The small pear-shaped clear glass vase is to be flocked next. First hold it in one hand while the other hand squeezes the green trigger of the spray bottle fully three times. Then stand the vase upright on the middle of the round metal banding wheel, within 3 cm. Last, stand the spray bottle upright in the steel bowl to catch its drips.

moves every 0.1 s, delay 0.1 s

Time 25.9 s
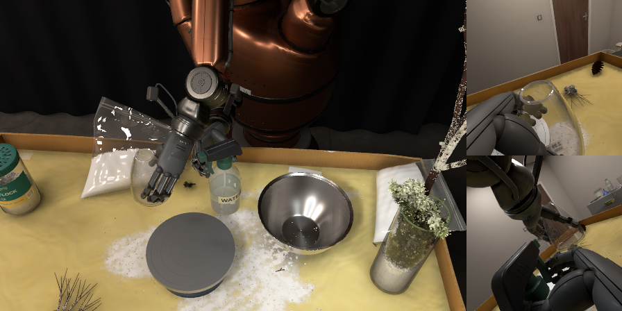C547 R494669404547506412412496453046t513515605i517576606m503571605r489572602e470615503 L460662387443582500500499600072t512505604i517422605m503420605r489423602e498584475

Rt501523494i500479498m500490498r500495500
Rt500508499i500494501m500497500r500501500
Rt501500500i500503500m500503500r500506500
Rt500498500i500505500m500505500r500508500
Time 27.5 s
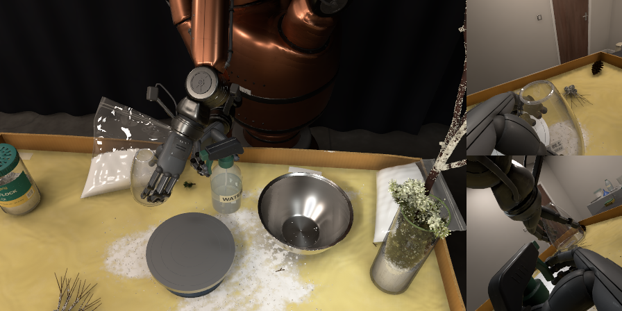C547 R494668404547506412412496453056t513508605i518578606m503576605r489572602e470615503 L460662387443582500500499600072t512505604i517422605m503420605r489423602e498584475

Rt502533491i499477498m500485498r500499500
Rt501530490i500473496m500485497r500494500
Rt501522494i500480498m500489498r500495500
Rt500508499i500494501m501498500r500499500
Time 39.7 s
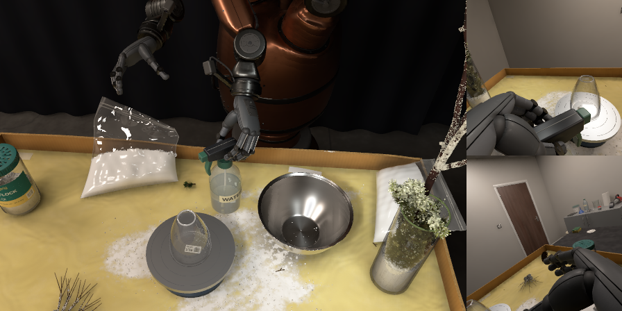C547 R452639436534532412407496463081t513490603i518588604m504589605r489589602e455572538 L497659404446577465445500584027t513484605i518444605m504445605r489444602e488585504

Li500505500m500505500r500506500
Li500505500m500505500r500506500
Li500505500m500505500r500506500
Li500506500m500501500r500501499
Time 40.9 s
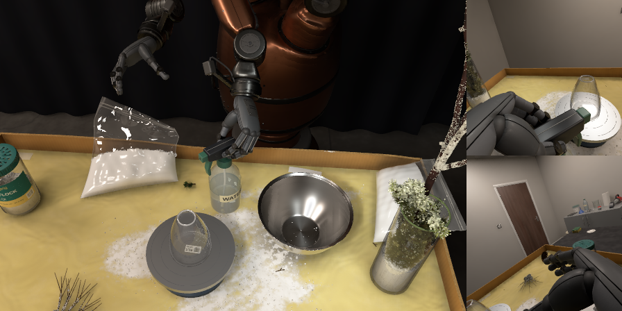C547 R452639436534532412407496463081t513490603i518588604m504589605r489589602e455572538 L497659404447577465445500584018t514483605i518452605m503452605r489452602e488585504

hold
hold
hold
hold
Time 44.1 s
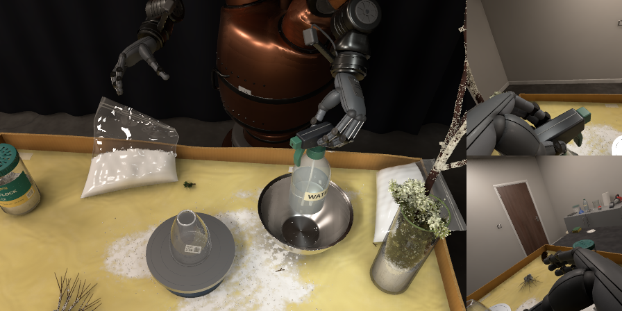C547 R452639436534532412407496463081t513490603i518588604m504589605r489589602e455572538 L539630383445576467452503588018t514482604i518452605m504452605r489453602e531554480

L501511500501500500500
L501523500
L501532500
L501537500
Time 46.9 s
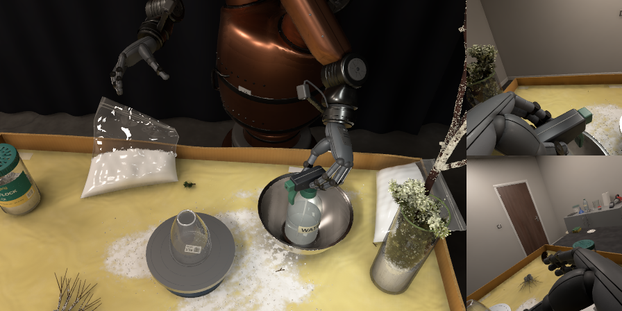C547 R452639436534532412407496463081t513490603i518588604m504589605r489589602e455572538 L539658383445577468452502588023t514485605i520449606m505449606r490450602e517574463

Lt499502499i499487499m499488499r500491500
Lt499498500i498492500m499493500r500492500
Lt499495500i498498500
Li499501500r500497500
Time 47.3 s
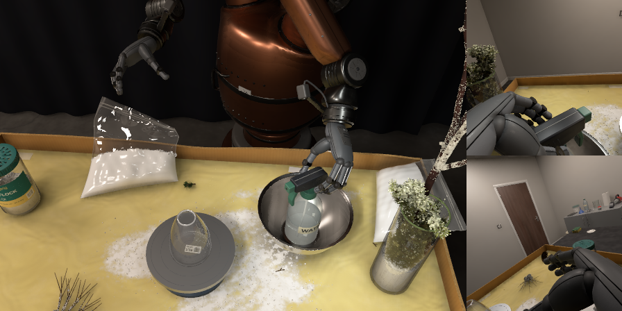C547 R452639436534532412407496463081t513490603i518588604m504589605r489589602e455572538 L539658383445577468452502588038t513488604i518436605m504437605r489439602e517574463

Lt500505500i500493500m500492500r500491500
L502498502t500518500i500481500m500482500r500481500
L505495504t500519500m500480500r500482500
L509488506t500516500m500484500r500486499
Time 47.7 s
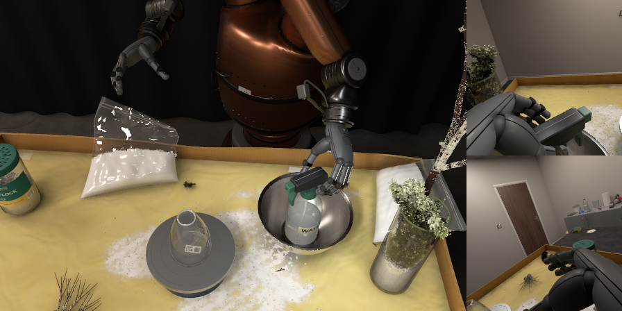C547 R452639436534532412407496463081t513490603i518588604m504589605r489589602e455572538 L540658384445577468452502588058t513495605i518424606m504426606r489425603e517573463

L512482507i500493499r500492500
L514478508r500495500
L515474509
L516470510
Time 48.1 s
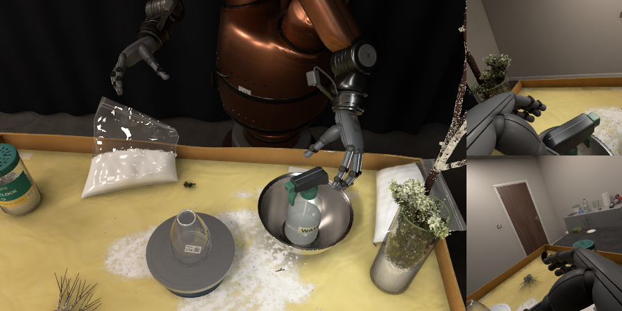C547 R452639436534532412407496463081t513490603i518588604m504589605r489589602e455572538 L545650387445577468452502588080t513507604i518415605m504414606r489414602e523565468

L517468510
L517467510
L516469509
L511477507
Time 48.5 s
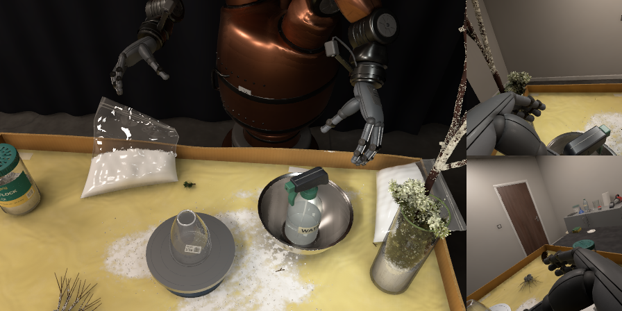C547 R452639436534532412407496463081t513490603i518588604m504589605r489589602e455572538 L552636391445577468452502588080t513507604i518414605m504414606r489414602e532555477

L506486504
L503494501
L501498500
hold
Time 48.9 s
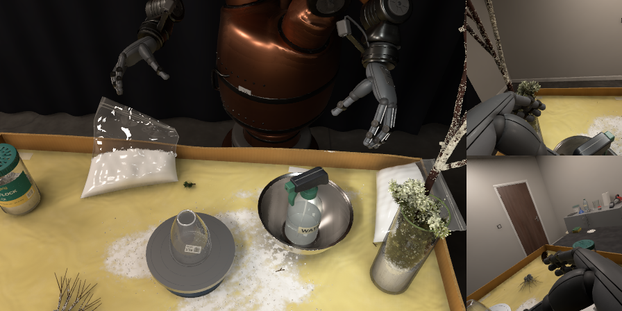C547 R452639436534532412407496463081t513490603i518588604m504589605r489589602e455572538 L555631392445577468452502588080t513507604i518414605m504414606r489414602e533553480

hold
hold
hold
hold
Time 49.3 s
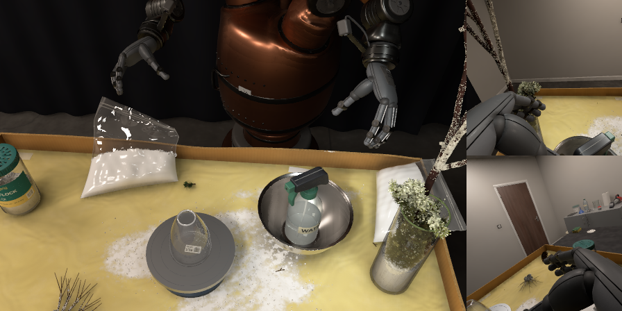C547 R452639436534532412407496463081t513490603i518588604m504589605r489589602e455572538 L555631392445577468452502588080t513507604i518414605m504414606r489414602e533553480

hold
hold
hold
hold
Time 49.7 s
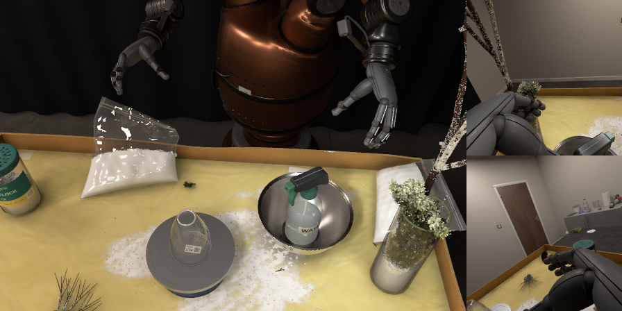C547 R452639436534532412407496463081t513490603i518588604m504589605r489589602e455572538 L555631392445577468452502588080t513507604i518414605m504414606r489414602e533553480

done
